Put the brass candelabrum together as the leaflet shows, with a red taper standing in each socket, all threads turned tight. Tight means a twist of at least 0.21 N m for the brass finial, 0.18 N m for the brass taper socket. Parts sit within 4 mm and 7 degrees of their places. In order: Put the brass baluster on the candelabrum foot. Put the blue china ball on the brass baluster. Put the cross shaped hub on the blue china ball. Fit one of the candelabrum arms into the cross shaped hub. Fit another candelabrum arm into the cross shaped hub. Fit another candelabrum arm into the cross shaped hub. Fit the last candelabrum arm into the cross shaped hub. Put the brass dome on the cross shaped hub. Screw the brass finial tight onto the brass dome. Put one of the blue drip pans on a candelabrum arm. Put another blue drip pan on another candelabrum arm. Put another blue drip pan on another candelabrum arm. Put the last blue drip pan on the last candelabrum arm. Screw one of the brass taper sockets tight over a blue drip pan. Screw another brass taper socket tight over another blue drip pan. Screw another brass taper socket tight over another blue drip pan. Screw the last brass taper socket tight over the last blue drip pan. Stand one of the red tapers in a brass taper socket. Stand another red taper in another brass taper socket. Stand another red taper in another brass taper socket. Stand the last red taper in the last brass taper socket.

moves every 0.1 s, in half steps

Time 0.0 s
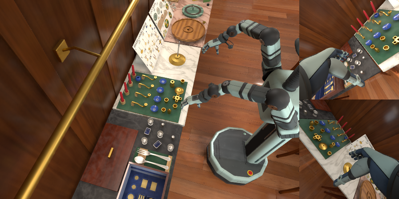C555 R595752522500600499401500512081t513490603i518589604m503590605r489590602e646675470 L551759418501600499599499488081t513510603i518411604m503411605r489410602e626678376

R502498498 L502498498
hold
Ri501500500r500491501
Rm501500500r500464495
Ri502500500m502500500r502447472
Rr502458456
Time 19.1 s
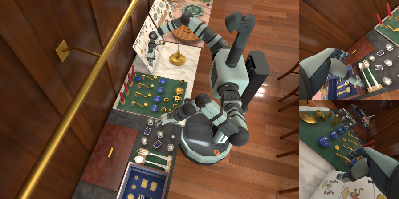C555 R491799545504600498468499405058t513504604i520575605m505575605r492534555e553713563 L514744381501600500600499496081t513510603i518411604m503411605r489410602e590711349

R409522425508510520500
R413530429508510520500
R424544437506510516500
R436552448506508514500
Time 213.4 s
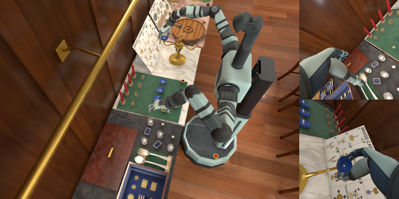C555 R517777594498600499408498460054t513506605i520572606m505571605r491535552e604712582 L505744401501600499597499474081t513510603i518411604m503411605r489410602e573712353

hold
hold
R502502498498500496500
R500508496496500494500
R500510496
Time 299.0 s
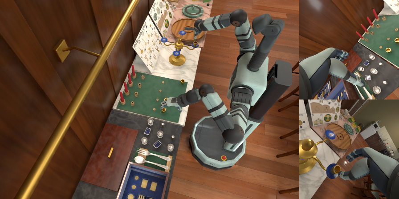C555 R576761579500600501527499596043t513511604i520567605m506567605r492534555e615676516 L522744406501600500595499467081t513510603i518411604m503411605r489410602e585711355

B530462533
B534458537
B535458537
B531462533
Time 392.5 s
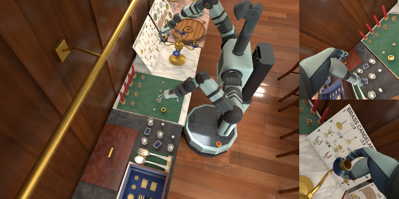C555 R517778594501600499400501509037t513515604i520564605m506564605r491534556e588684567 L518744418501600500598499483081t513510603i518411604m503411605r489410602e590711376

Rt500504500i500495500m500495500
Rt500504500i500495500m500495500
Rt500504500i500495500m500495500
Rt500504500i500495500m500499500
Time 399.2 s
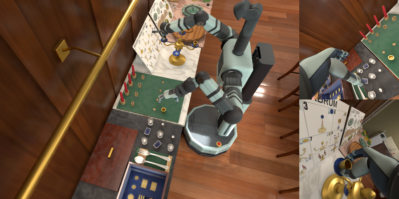C555 R517778594501600500515500599028t512519604i521559606m505560605r491536547e572696542 L518745418501600500598499483081t513510603i518411604m503411605r489410602e590712376

Rt501493500i499509500m500508500r500499504
Rt501493500i499509500m500508500
Ri499505500m500504500r500499504
Rt500498500i499500500m500500499r500499504
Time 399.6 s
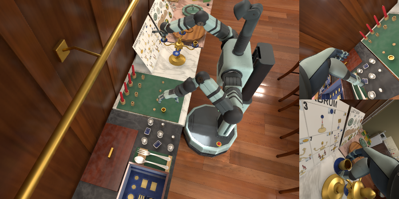C555 R517778594501600500515500599043t513512604i520568606m505568606r491535551e572696542 L518744418501600500598499483081t513510603i518411604m503411605r489410602e590711376

Ri500499500m500499500r500499504
Rm500499500r500499504
hold
hold
R504500504
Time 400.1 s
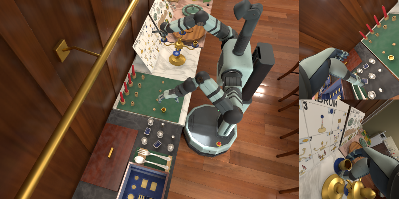C555 R517778594501600500515500599043t513512604i520567606m505567605r491534556e572696542 L518744418501600500598499483081t513510603i518411604m503411605r489410602e590711376

hold
R502500502
hold
hold
R504488502
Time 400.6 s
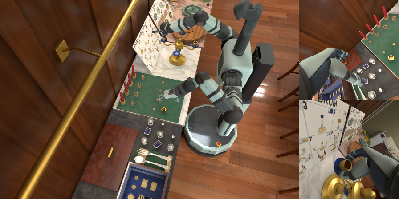C555 R517778594501600500515500599043t513512604i520567606m505567605r491534556e572696542 L518744418501600500598499483081t513510603i518411604m503411605r489410602e590711376

R502474502
R498466502
R490464506
R470478516
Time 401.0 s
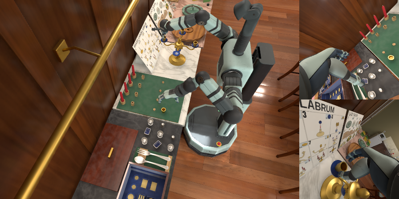C555 R516772595501600500515499599043t513512604i520567606m505567605r491534556e573694541 L518744418501600500598499483081t513510603i518411604m503411605r489410602e590711376

R452498524
R454510524
R466510518500498502500
R486504510
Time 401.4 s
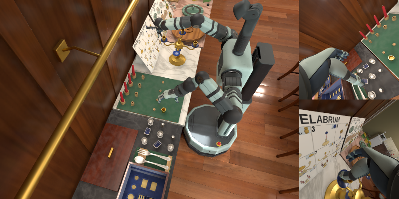C555 R506773599501600500515500599043t513512604i520567606m505567605r491534556e567703544 L518745418501600499598499483081t513510603i518411604m503411605r489410602e590711376

hold
R504498500
hold
hold
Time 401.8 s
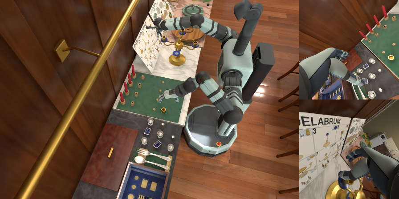C555 R506772599500600500514500599043t513512604i520567606m505567605r491534556e567703545 L518744418501600500598499483081t513510603i518411604m503411605r489410602e590712376

B500506501
R504500502 B501516503
B502526505
B502536507
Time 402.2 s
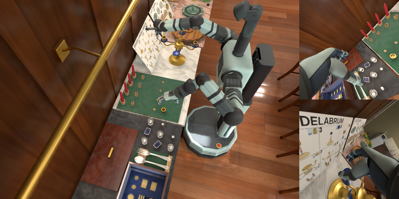C555 R504773593500600500514500599043t513512604i520567606m505567605r491534556e565703538 L518744413501600499599499484081t513510603i518411604m503411605r489410602e590711370

B503545508
B503551509
B503555510
B503557511
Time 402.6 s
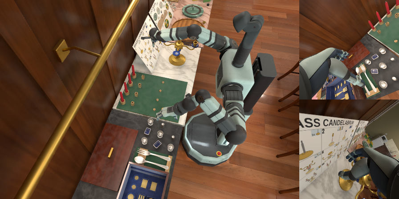C555 R495773567500600500511500599043t513512604i520567606m505567605r491534556e559703515 L514745387501600500599499486081t513510603i518411604m503411605r489410602e588712347

B503556511
B503554510
B503550509
B503543508
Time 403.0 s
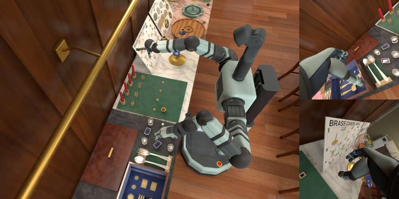C555 R488772539500600501508499600043t513512604i520567606m505567605r491534556e552703489 L512745359501600500599499489081t513510603i518411604m503411605r489410602e587711323

B502535507
B501525505
B501515503
hold
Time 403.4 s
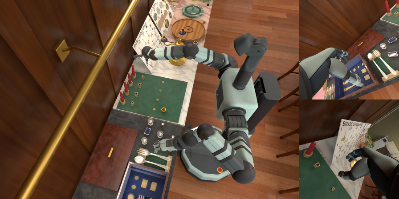C555 R484773525500600501506499600043t513512604i520567606m505567605r491534556e550703477 L512745346501600500600499491081t513510603i518411604m503411605r489410602e587711311

hold
hold
hold
hold
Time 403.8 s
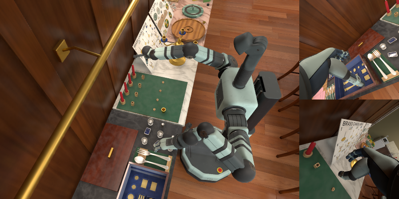C555 R484773526500600500506500600043t513512604i520567606m505567605r491534556e550703477 L512744347501600499600499491081t513510603i518411604m503411605r489410602e587711311

hold
hold
hold
hold
